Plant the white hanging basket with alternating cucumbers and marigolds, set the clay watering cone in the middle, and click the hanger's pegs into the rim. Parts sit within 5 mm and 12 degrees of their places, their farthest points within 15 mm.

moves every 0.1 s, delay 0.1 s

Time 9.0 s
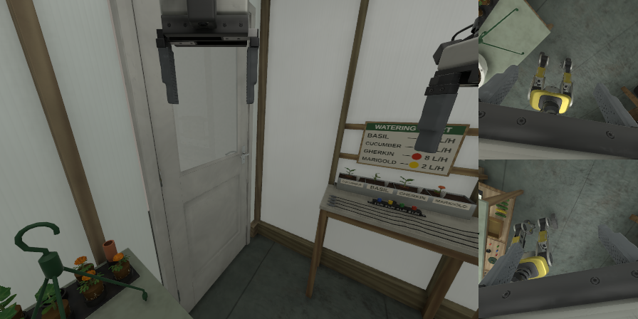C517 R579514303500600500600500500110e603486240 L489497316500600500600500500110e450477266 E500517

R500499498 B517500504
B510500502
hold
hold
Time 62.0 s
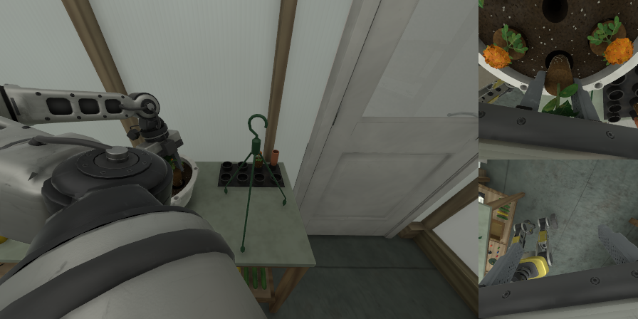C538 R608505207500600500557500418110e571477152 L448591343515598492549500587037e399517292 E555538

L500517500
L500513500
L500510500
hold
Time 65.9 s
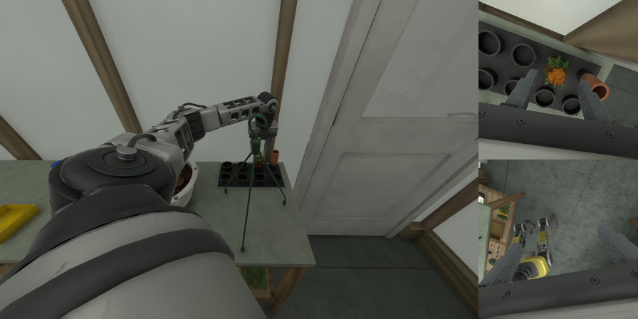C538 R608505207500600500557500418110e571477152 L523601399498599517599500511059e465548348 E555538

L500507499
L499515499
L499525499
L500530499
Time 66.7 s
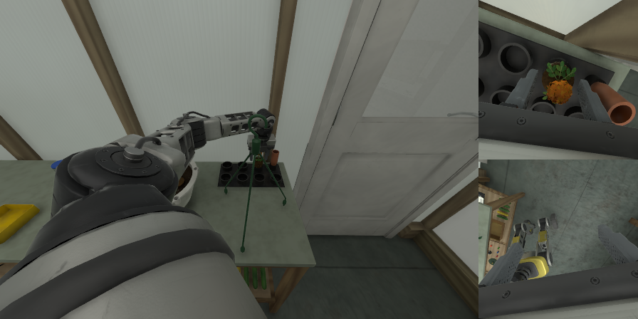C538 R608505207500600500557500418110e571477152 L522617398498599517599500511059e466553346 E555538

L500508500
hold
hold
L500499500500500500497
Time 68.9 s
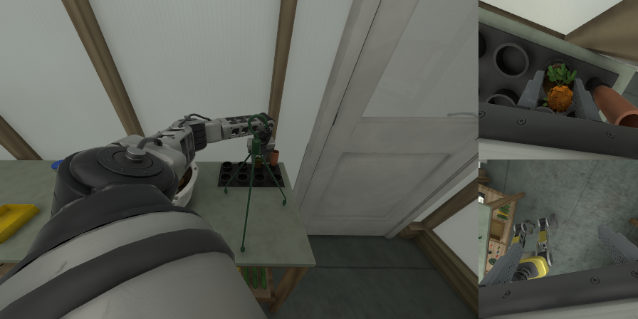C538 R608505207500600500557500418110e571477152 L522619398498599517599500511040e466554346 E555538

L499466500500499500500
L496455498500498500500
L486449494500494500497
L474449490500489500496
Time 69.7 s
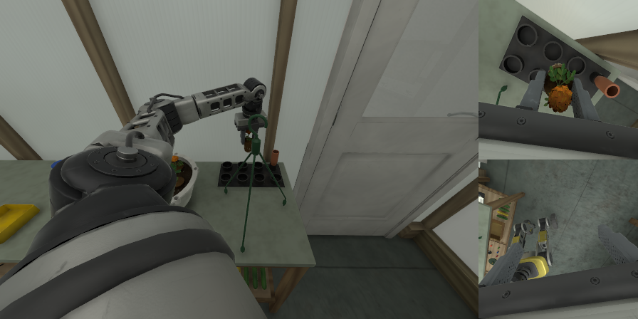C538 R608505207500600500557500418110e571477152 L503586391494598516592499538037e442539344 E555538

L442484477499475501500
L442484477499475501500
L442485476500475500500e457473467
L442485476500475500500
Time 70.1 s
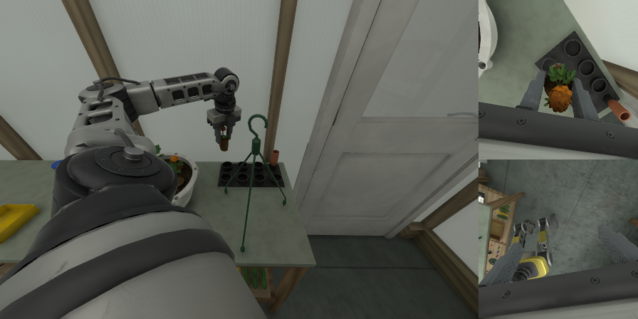C538 R608505207500600500557500418110e571477152 L478579381488598513573500569037e422526332 E555538

L442484476499475500500
L442484477499476500500
L442484477500476500500e473483457
L443484477500476500500e476488456
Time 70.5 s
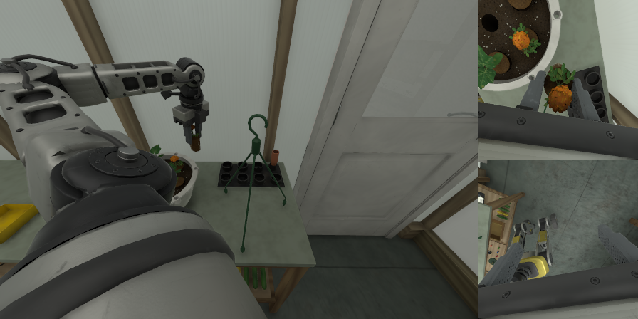C538 R608505207500600500557500418110e571477152 L453572370485598508543499590037e408517313 E555538

L443484477499475500500e481488457
L443485477499476500500e485490458
L444488477500476501500e488493460
L446494477500477501500e491496464
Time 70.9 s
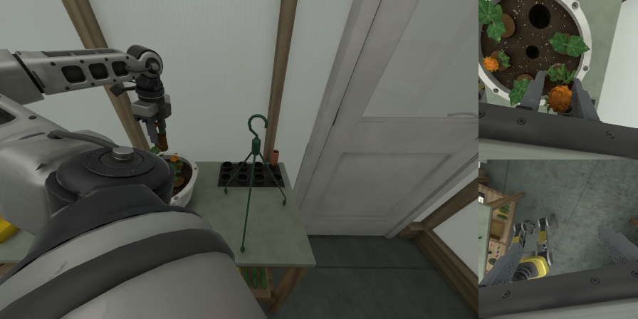C538 R608505207500600500557500418110e571477152 L428566360483599501508500600037e401513295 E555538

L454510480500480500500
L464526485500485500500
L478537492500491501500
L490539497500496501500
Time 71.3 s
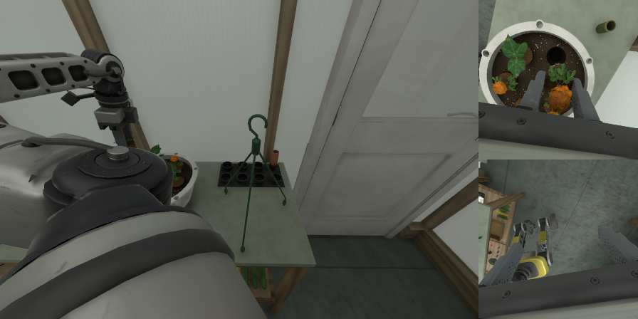C538 R608505207500600500557500418110e571477152 L410572352483599497481500598037e398515285 E555538

L498531499
L500521500500500500500e498510502
L500510500e499507502
hold
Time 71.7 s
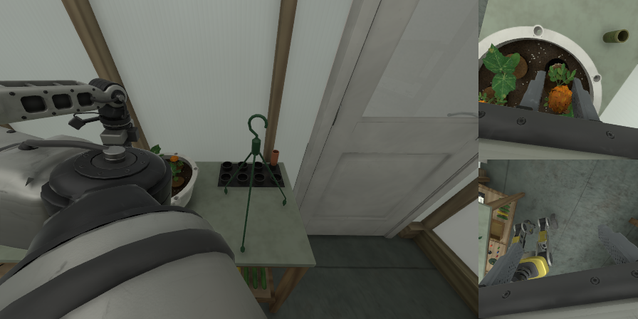C538 R608505207500600500557500418110e571477152 L408585352483598496479500598037e398518286 E555538

hold
L500499500
L500501500
L500507500
L500514500
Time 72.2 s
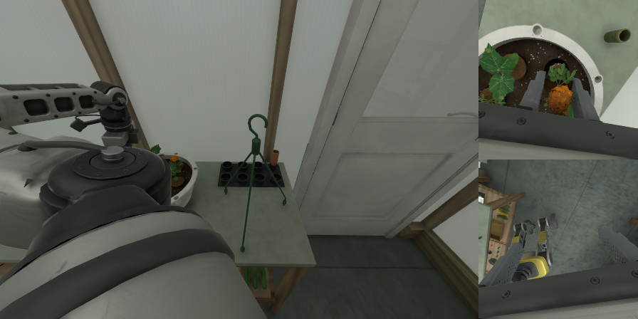C538 R608505207500600500557500418110e571477152 L408585352483598496478500598037e398518286 E555538

L500519500
L500521500
L500520500
L500517500
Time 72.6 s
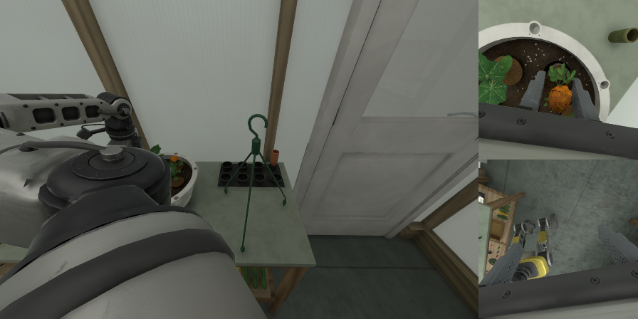C538 R608505207500600500557500418110e571477152 L408594352483598496479500598037e398520288 E555538

L500513500
L500510500e499506501
hold
hold
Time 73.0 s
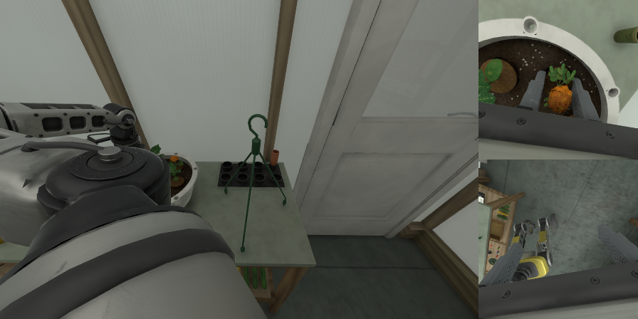C538 R608505207500600500557500418110e571477152 L408599352483598496478500598037e397522288 E555538

L500500500
hold
L500500500500500500519
hold
hold
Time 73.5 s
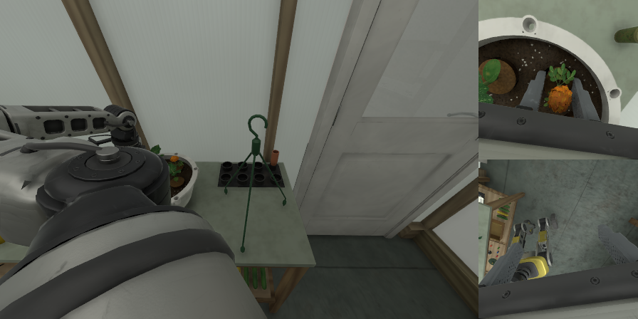C538 R608505207500600500557500418110e571477152 L408599352483598496479500598056e397522288 E555538

hold
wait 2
L500490500
L501479500
L504465501500500499500
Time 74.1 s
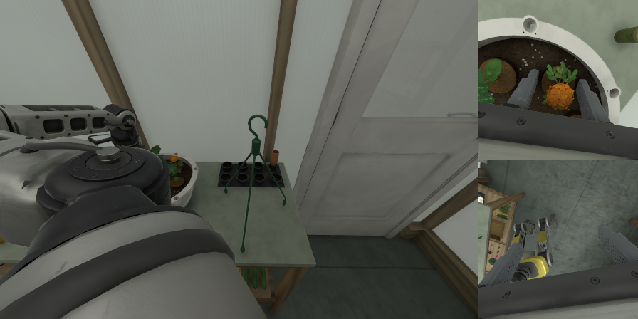C538 R608505207500600500557500418110e571477152 L408596352483598497479500598056e397521288 E555538

L510455503500499498500e501490496
L528458510501499495500e502495506
L547470516502498492500e503501517
L560487520503497490500e505506527
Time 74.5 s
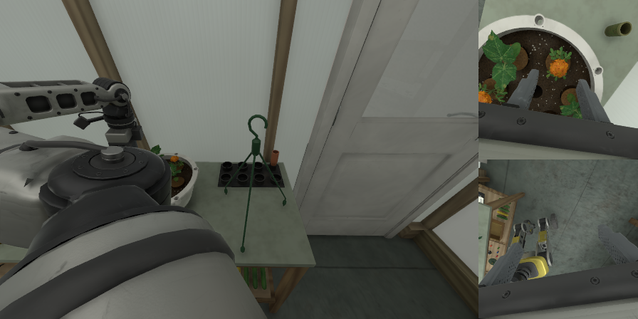C538 R608505207500600500557500418110e571477152 L417579355488599498477499597056e398518290 E555538

L565500522503497488500e507509532
L566506523503497488500e509513535
L565506523503497488500
L565505523503498488500
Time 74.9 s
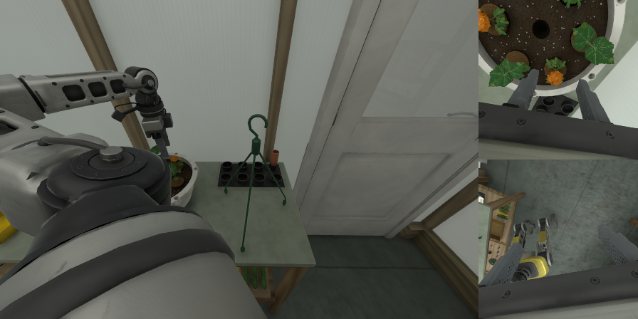C538 R608505207500600500557500418110e571477152 L445579364505600502473499596056e403523305 E555538

L565505523504497488500
L565506522504497488500
L565506522504497488500e522514534
L565505523504497488500
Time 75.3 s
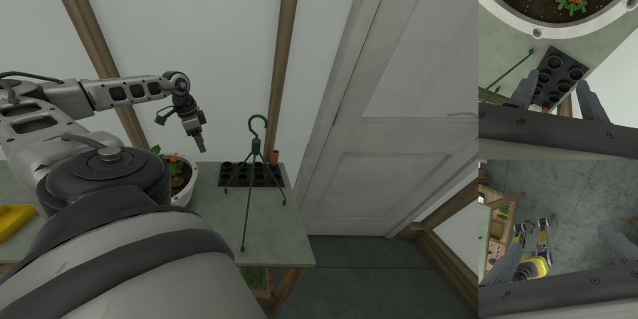C538 R608505207500600500557500418110e571477152 L473581374522597507469500595056e411527321 E555538

L565504523505497488500
L564505522505497489500
L564504523505497489500
L564504524505497488500
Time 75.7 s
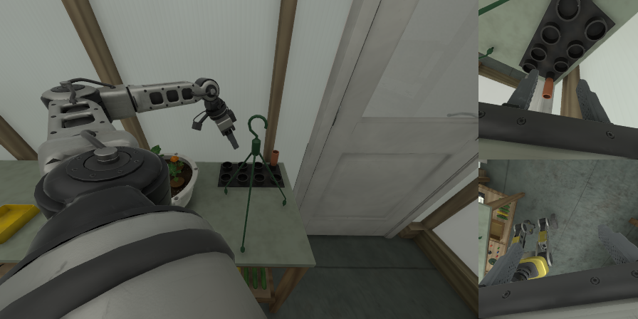C538 R608505207500600500557500418110e571477152 L501583384538591515464500593056e425531334 E555538

L564505524505497488500
L564505523505497489500
L562506523505497489500
L551514519505498491500
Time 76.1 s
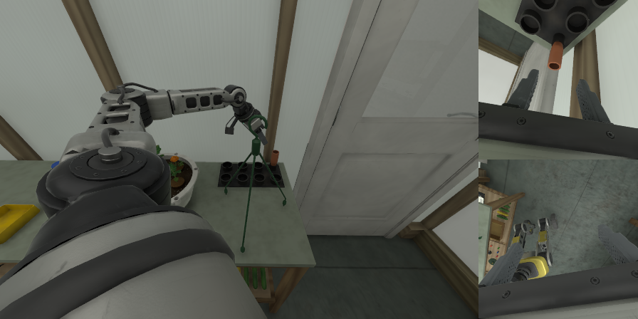C538 R608505207500600500557500418110e571477152 L530585394552583522460500592056e443537344 E555538

L537523515504498493500
L519525509
L505521504
L499512501501500500500
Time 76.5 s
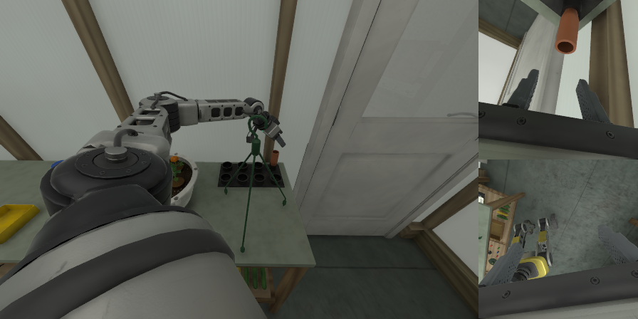C538 R608505207500600500557500418110e571477151 L544594398558577526458501591056e451541347 E555538

L499505500
L499501500
hold
hold
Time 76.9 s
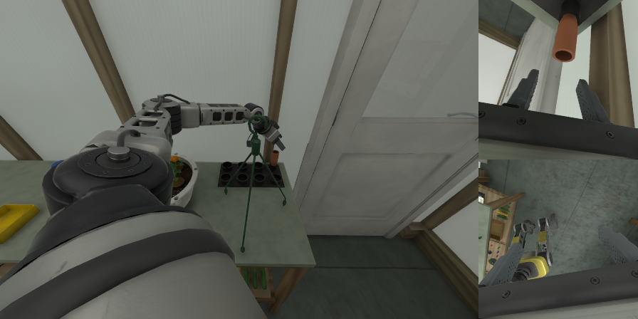C538 R608505207500600500557500418110e571477152 L543596399558577527459500591056e451541347 E555538

hold
L500509500500500500497
L500519500500500500496
L500526499500500500497
L500527500
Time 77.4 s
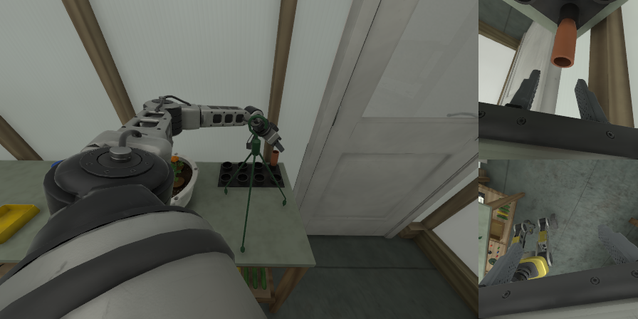C538 R608505207500600500557500418110e571477152 L544601399558577526459500591050e452543347 E555538

L499524500e504504500
L499518500
L500509500
hold
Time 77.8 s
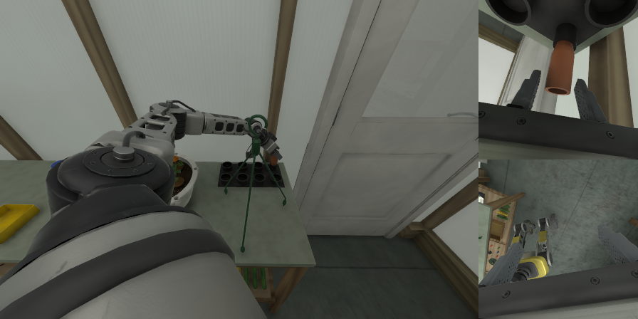C538 R608505207500600500557500418110e571477152 L543610398558577527459500591050e454545347 E555538

hold
hold
L500500500500500500460
L500500500500500500460
L500500500500500500460
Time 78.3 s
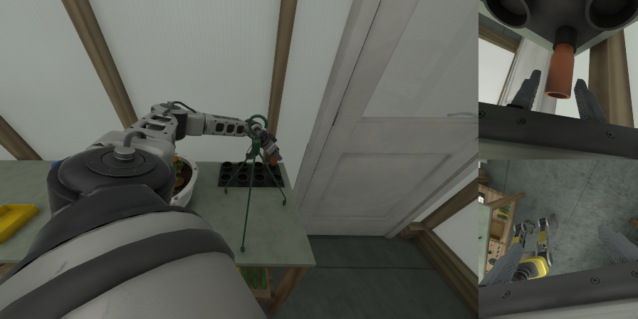C538 R608505207500600500557500418110e571477152 L543611398558577527459500591032e454545347 E555538

L500500500500500500490
L500500500500500500490
L500500500500500500490
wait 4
L500491500
L500480500
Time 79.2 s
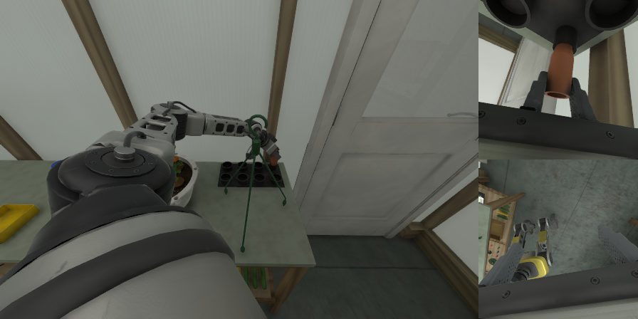C538 R608505207500600500557500418110e571477152 L543610398558577527459500591031e454545347 E555538

L499465500
L496454498500501500500
L487447494500504499500
L476448488500508499500
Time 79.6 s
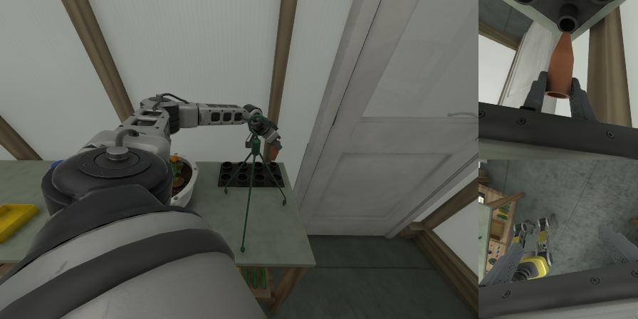C538 R608505207500600500557500418110e571477152 L541591397559577525461500592031e447539346 E555538

L462458482500512500500
L452469477500515500500
L447478475500516500500
L445482474500517500500
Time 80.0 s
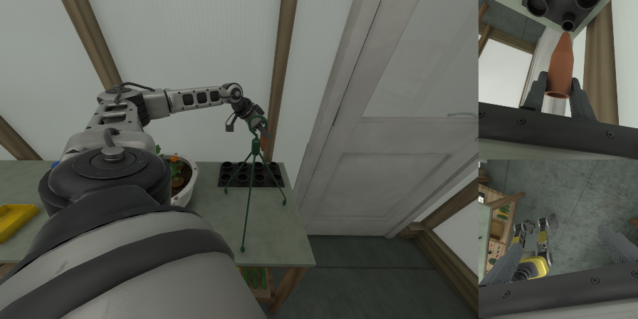C538 R608505207500600500557500418110e571477152 L521577388563577514480499598031e429532337 E555538

L444484473499517500500e462490471
L443484473499517500500e466495470
L443484473500517500500
L443484473500518500500
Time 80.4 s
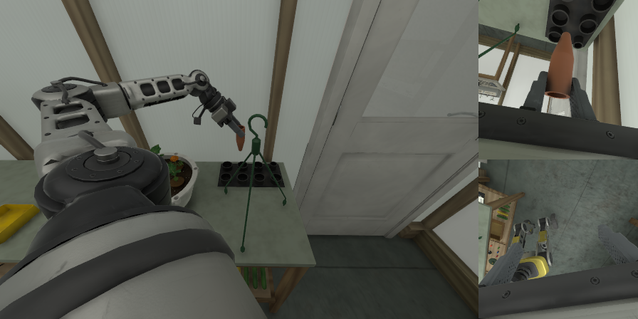C538 R608505207500600500557500418110e571477152 L497569377564577498504500600031e414529324 E555538

L443484473500518500500
L443484474500517500500
L442484474500517500500e484501475
L442484473499517500500e487504478
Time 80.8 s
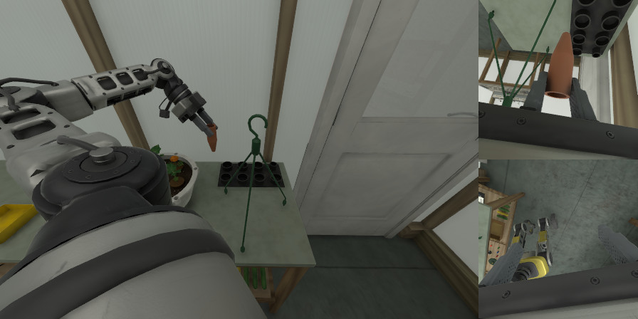C538 R608505207500600500557500418110e571477152 L472563365561577482529499596031e405528312 E555538

L442484473499517500500e489501479
L442485474500517500500e491494480
L442488474500517500500e493482480
L444494475499517500500e497470482
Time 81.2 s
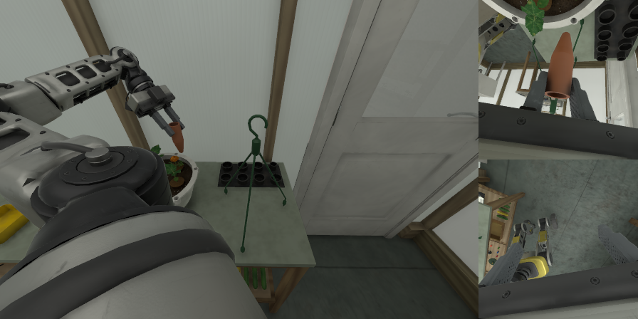C538 R608505207500600500557500418110e571477152 L447557354555577467552499586031e401525303 E555538

L452509479499515500500e500469485
L462526484500511500500e502475491
L476537490500507500500e502486497
L489539495e501499502
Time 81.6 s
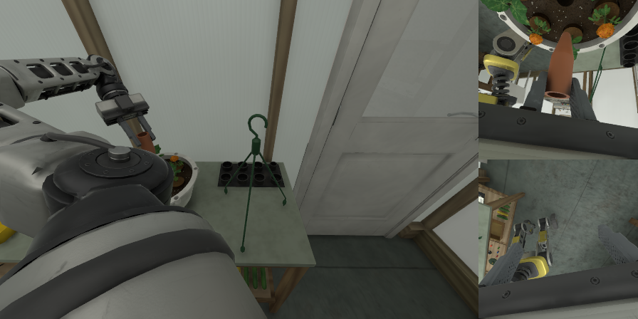C538 R608505207500600500557500418110e571477152 L431566347549576458565499576031e401515298 E555538

L496532499500501501500
L499521500
L500510500
hold
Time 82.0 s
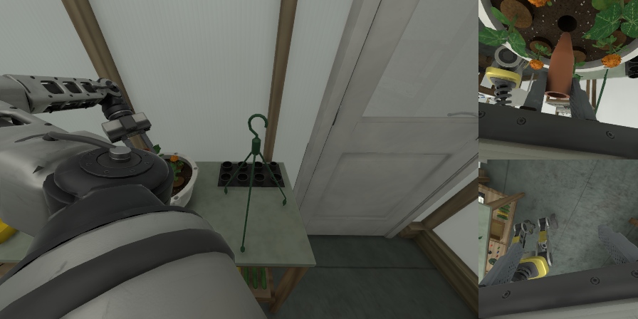C538 R608505207500600500557500418110e571477152 L430576346548576457566500575031e401517299 E555538

hold
hold
L499506500
L499514500
L500520500
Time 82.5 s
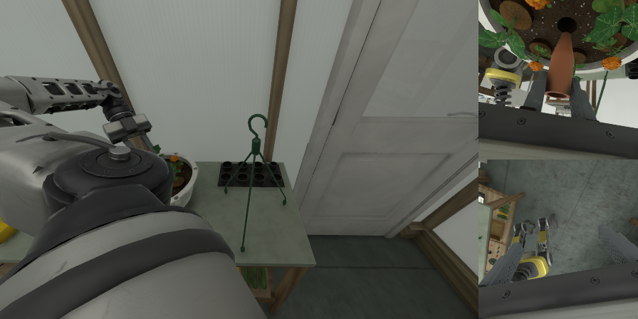C538 R608505207500600500557500418110e571477152 L430578346548577457566500575031e401518300 E555538

L500522500
L500520500
L500516500
L500513499
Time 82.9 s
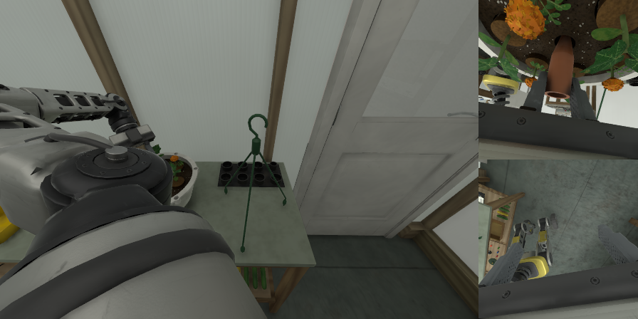C538 R608505207500600500557500418110e571477152 L430587346548576457566500575031e401521302 E555538

L500512499
L501511499
L501510499
L501507499
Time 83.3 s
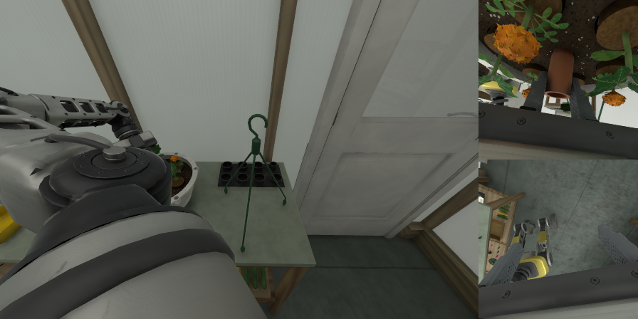C538 R608505207500600500557500418110e571477152 L430591346548577458566500575031e402522303 E555538

hold
L501504500
L500501500
hold
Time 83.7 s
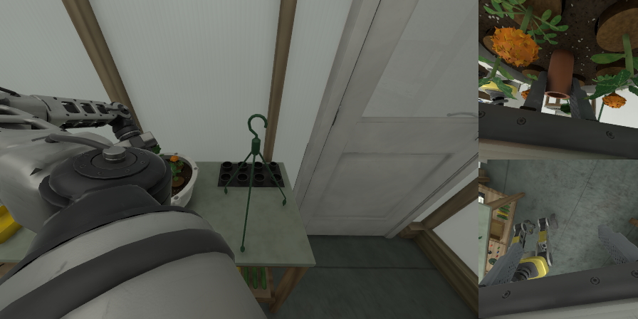C538 R608505207500600500557500418110e571477152 L430591346548577457566500575031e402522303 E555538

L500501500
hold
hold
L500501500500500500513
hold
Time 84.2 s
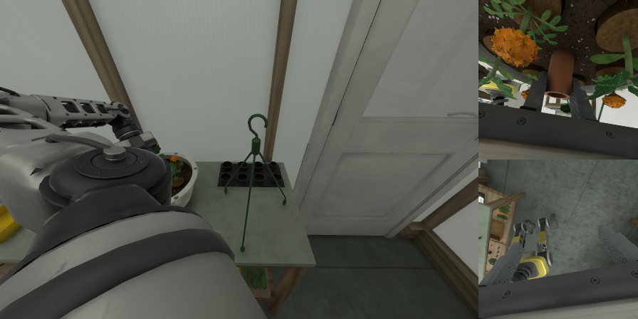C538 R608505207500600500557500418110e571477152 L430591346548576457566500575031e402522303 E555538

hold
hold
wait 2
L500491500
L500480500
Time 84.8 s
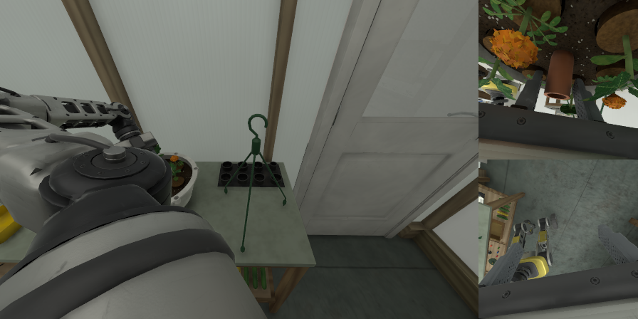C538 R608505207500600500557500418110e571477152 L430591346548576457566500575044e402521302 E555538

L500466500
L501455500
L503448499
L508447499499499499500
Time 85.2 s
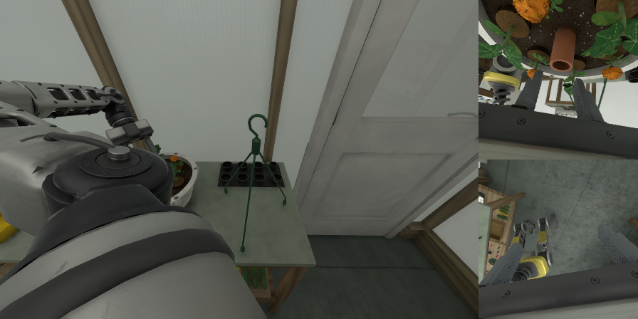C538 R608505207500600500557500418110e571477152 L430575346548577458566500575044e402515299 E555538

L523451497498496497500
L540459495497494494500
L554472493496492493500
L562485493495491492500
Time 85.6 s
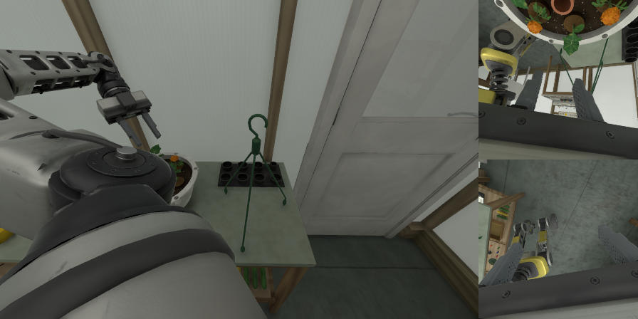C538 R608505207500600500557500418110e571477152 L443555345555573459561499579044e402510296 E555538

L566491493494490491500
L567493493494490490500
L567494493495490491500
L566494493495489491500
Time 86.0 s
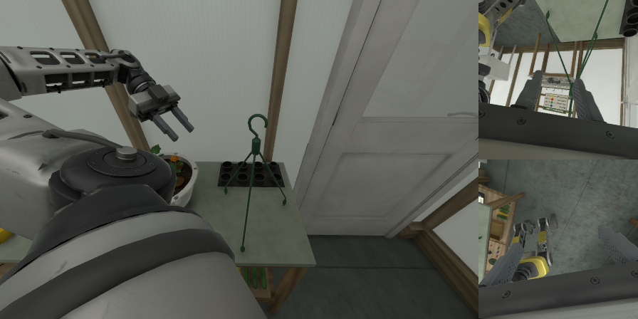C538 R608505207500600500557500418110e571477152 L471551341568562462549499587044e402511298 E555538

L560495494495490492500
L551495495496492493500
L538497496498494494500
L525498498499496496500
